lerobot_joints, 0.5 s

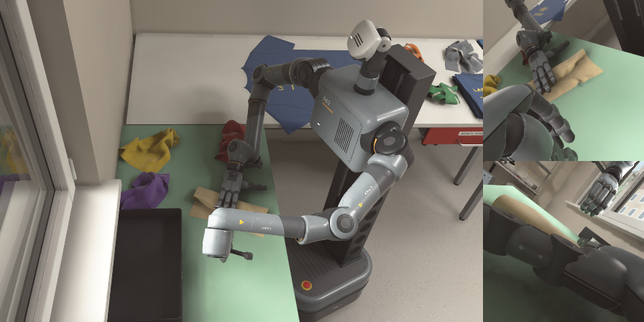R joints 6 59 -56 114 -7 -6 47, 452 -86 740, 28 33 -90, 59 68 43, 96, tips 124 1 32, 34 147 92, 6 153 101, -22 145 97. L joints 60 33 -35 60 91 -105 -92, 621 162 883, 3 3 -100, 58 82 4, 7, tips 17 -35 124, 25 -58 125, 6 -58 124, -14 -59 121. Torso joints 608. Base. Camera 1052 847 2133, -39 -58 -72, -87 48 8
{"right_j1.pos": 5.7, "right_j2.pos": 59.0, "right_j3.pos": -55.5, "right_j4.pos": 113.7, "right_j5.pos": -6.7, "right_j6.pos": -6.2, "right_j7.pos": 46.9, "right_grip.pos": 100, "right_thumb_x.pos": 123.9, "right_thumb_y.pos": 1.2, "right_thumb_z.pos": 32.1, "right_index_x.pos": 33.8, "right_index_y.pos": 146.7, "right_index_z.pos": 91.6, "right_middle_x.pos": 5.6, "right_middle_y.pos": 153.3, "right_middle_z.pos": 101.3, "right_ring_x.pos": -21.9, "right_ring_y.pos": 144.7, "right_ring_z.pos": 96.8, "left_j1.pos": 60.4, "left_j2.pos": 32.6, "left_j3.pos": -35.2, "left_j4.pos": 60.0, "left_j5.pos": 91.3, "left_j6.pos": -104.5, "left_j7.pos": -91.5, "left_grip.pos": 7, "left_thumb_x.pos": 16.7, "left_thumb_y.pos": -35.0, "left_thumb_z.pos": 124.1, "left_index_x.pos": 24.5, "left_index_y.pos": -58.3, "left_index_z.pos": 124.6, "left_middle_x.pos": 5.6, "left_middle_y.pos": -58.2, "left_middle_z.pos": 124.4, "left_ring_x.pos": -13.6, "left_ring_y.pos": -58.7, "left_ring_z.pos": 121.0, "t1.pos": 608.3, "forward.pos": 0.0, "left.pos": 0.0, "turn_left.pos": 0.0}

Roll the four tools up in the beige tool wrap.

{"right_j1.pos": 8.6, "right_j2.pos": 57.2, "right_j3.pos": -57.5, "right_j4.pos": 112.2, "right_j5.pos": -6.0, "right_j6.pos": -7.7, "right_j7.pos": 46.9, "right_grip.pos": 100, "right_thumb_x.pos": 123.9, "right_thumb_y.pos": 0.7, "right_thumb_z.pos": 32.0, "right_index_x.pos": 33.9, "right_index_y.pos": 148.9, "right_index_z.pos": 88.5, "right_middle_x.pos": 5.6, "right_middle_y.pos": 152.3, "right_middle_z.pos": 101.7, "right_ring_x.pos": -21.6, "right_ring_y.pos": 144.4, "right_ring_z.pos": 97.2, "left_j1.pos": 60.5, "left_j2.pos": 32.6, "left_j3.pos": -35.2, "left_j4.pos": 59.9, "left_j5.pos": 91.3, "left_j6.pos": -104.5, "left_j7.pos": -91.6, "left_grip.pos": 7, "left_thumb_x.pos": 17.4, "left_thumb_y.pos": -34.4, "left_thumb_z.pos": 123.8, "left_index_x.pos": 25.0, "left_index_y.pos": -59.1, "left_index_z.pos": 124.7, "left_middle_x.pos": 5.6, "left_middle_y.pos": -58.0, "left_middle_z.pos": 124.7, "left_ring_x.pos": -14.1, "left_ring_y.pos": -58.0, "left_ring_z.pos": 120.6, "t1.pos": 608.2, "forward.pos": 0.0, "left.pos": 0.0, "turn_left.pos": 0.0}
